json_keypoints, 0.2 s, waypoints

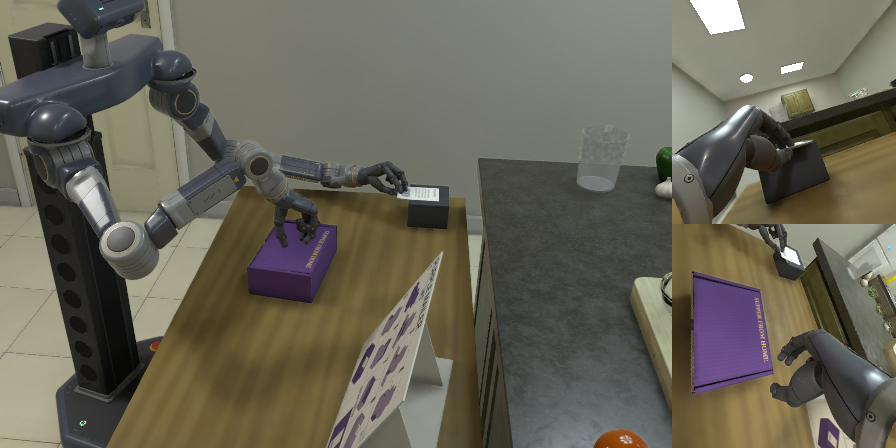R 543 -43 166, 2 -13 -99, 53 84 -10, 36, tips 15 21 124, 23 72 125, 7 73 125, -10 41 66, -21 39 60. L 639 434 79, 87 -28 -40, -44 -13 -89, 0, tips 14 -41 123, 23 -51 125, 6 -56 126, -10 -40 61, -21 -39 56. Base. Camera 1160 -1297 1008, -33 80 -50, 92 38 0
{"right": {"points": [540.1, -27.1, 285.0, 527.9, -67.1, 169.0, 557.6, -19.5, 163.2], "thumb": [15.2, 21.1, 124.1], "index": [23.5, 72.2, 125.1], "middle": [6.6, 72.8, 125.0], "ring": [-9.5, 40.5, 66.1], "little": [-21.5, 39.2, 59.5]}, "left": {"points": [533.9, 467.9, 126.9, 634.3, 432.7, 70.3, 643.1, 435.3, 88.0], "thumb": [14.5, -41.0, 123.2], "index": [23.0, -51.3, 125.2], "middle": [5.9, -56.3, 125.5], "ring": [-9.7, -39.9, 61.2], "little": [-20.6, -38.9, 55.6]}, "base": [0.0, 0.0, 0.000]}

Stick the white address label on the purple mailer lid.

{"right": {"points": [540.8, -26.7, 284.7, 528.5, -66.9, 168.8, 558.4, -19.0, 162.9], "thumb": [14.9, 21.6, 124.3], "index": [23.5, 72.2, 125.5], "middle": [6.1, 72.7, 125.1], "ring": [-9.6, 40.8, 66.3], "little": [-21.3, 39.3, 59.5]}, "left": {"points": [525.1, 465.7, 128.0, 625.1, 430.5, 70.8, 634.1, 433.1, 88.5], "thumb": [17.0, -55.4, 117.4], "index": [21.0, -42.5, 121.4], "middle": [5.7, -46.8, 121.2], "ring": [-9.8, -39.9, 59.1], "little": [-20.2, -38.9, 54.2]}}
